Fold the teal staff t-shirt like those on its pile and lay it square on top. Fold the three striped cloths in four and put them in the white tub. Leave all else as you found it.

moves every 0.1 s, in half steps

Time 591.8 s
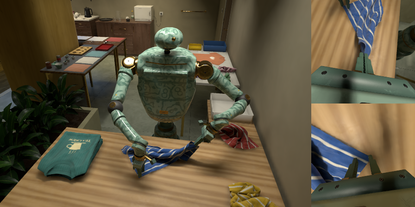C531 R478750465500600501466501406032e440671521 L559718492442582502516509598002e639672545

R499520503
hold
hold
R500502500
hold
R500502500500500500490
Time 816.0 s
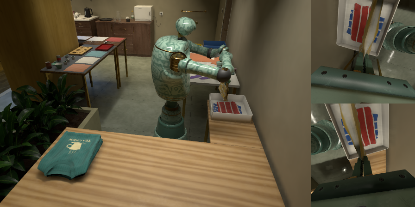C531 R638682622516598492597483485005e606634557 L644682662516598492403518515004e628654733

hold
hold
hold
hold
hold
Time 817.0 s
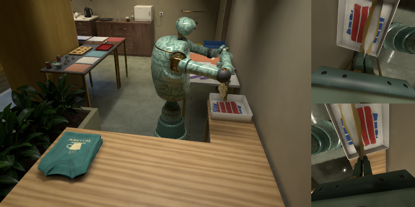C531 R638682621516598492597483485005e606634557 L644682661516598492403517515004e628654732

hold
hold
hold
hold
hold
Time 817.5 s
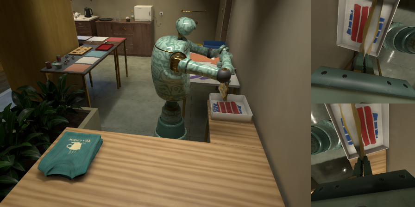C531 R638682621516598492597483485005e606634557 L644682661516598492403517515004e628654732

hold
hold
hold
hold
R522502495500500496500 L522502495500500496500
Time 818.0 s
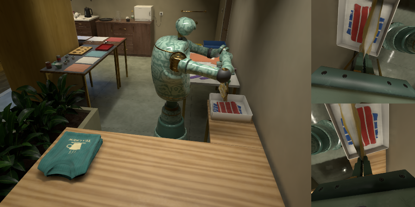C531 R638682621517598492597482485005e606634557 L645682661517598492403518515004e628654732

R546504489498500492500 L546504489498500492500
R554508487497500490500 L554508487497500490500
R554510487499500489500 L555512489499500489500e490536476
R552512491499500489500 L553514490499500489500
R549514490499500489500 L551516489499500489500
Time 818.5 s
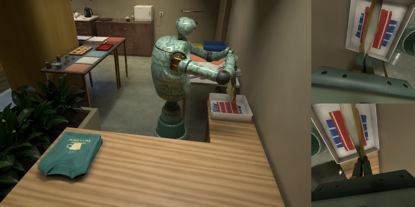C531 R653685617525596491595474485005e606639559 L659685658524597491405526515004e626661726

R549516490498500492500 L551516489497500490500
R551516489498500492500 L549518490497500490500
R550518491500500491500 L550520491499500489500
R550522491499500489500 L550522491500500491500
R552526491499500489500 L552524491500500491500
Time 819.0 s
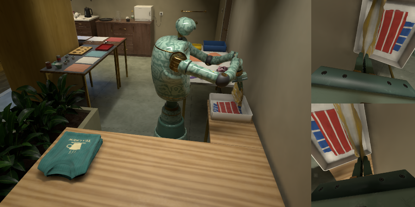C531 R666691615532594489593467485005e607644562 L673690655531594490407532515004e624667720

R552528491500500491500 L552530491498500492500
R545532492499500494500 L545534492498500492500
R537534494499500494500 L537536494498500492500
R526542498 L527540495
R515542499 L516542496
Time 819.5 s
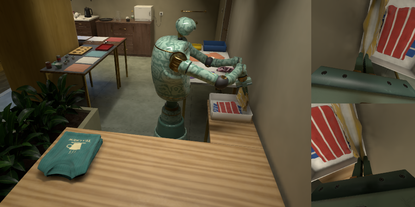C531 R677701613535593489592463485005e607650567 L683701653536593489408537515004e623670716

R506528499 L506528499
R498512501 L498512501
R481514503 L483514502
R467524506 L466524504e482528512
R458524507 L456524507e477532517
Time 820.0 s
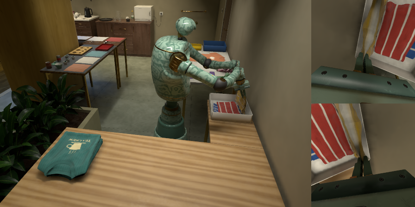C531 R673707613536593489592463485005e605654566 L679707653536593488409538515004e620674717

R454518507 L455520508
R452516508501500502500 L452518508501500502500
R452518508500500504500 L452516508500500504500
R455520508500500504500 L456518507500500504500
R456524507500500504500 L458526507501500506500
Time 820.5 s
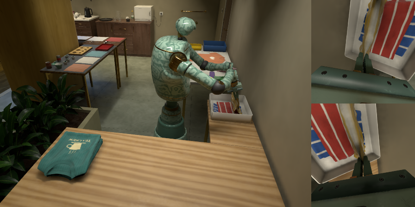C531 R660712615534593489592465485005e602658562 L667712656534593489408535515004e614680722

R460530506501500506500 L460530506
R460534506501500506500 L460534506501498506500
R464536505501500506500 L463536506501498506500
R467538506501500506500 L467536506501500506500
R467540506501500506500 L467538506
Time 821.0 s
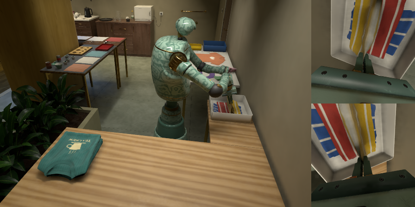C531 R651722617529595490594470485005e599663561 L657722657529595490406530515004e609685725

R469538505500500504500 L469538505500500504500
R471540504500500504500 L471542504501500506500
R472542503501500506500 L472542503501500506500
R472544503501500506500 L472542503501500506500
R473542505500500504500 L473542505
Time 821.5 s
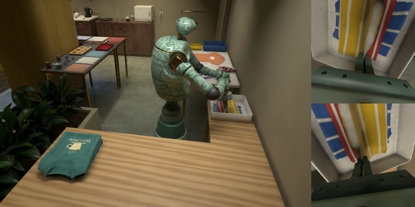C531 R643734618524597490595475484005e595668561 L649733658524597491404525516004e604689727

R473542505502500504500 L473542505500500504500
R475540504503500505500 L475540504501500506500
R485524501 L486526503
hold
L498500501
hold
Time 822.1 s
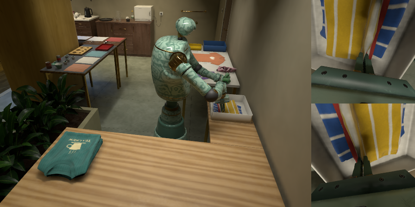C531 R639740619521597491596477484005e593672562 L645740659521597491404522516004e601691728

L497498499
R496496500 L494496501
R489494501 L489494501
R486494503 L486494503
R481494503 L483494502
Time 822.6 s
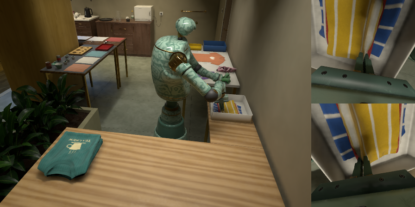C531 R637739619521597491596477484005e592672561 L643739659521597491404522516004e600691729

R481496503499500503500 L481496503501500502500
R481500503 L481498503502500504500
R481502503499500503500 L481500503
R481504503 L481504503
R481504503502500504500 L483506502499498503500
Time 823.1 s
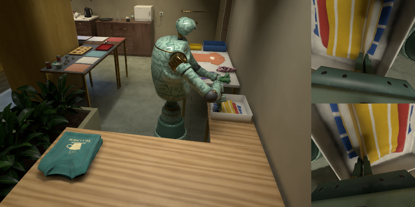C531 R632740620520598491596479484005e592673560 L638740660520598492403521516004e598692731

R483506502 L486506503500498504500
R492504502499500503500 L492502502
hold
hold
hold
R494502501 L496502500
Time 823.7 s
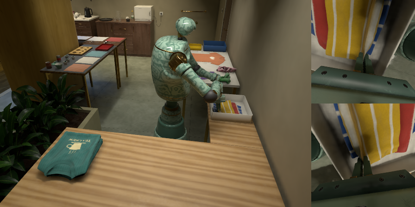C531 R630741620518598491597481484005e591673561 L637740660518598492403519516004e597693731

R489504501 L489506501
R488506502 L488506502
R488506502 L488506502
R489506501 L489506501
R491504500 L489504501
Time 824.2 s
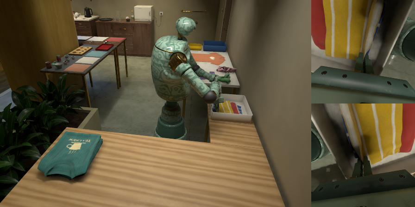C531 R628742621518598491597481484005e590674560 L634742661518598492403519516004e596693732

R494502501
hold
hold
hold
R500500500501500502515 L500500500499500503516
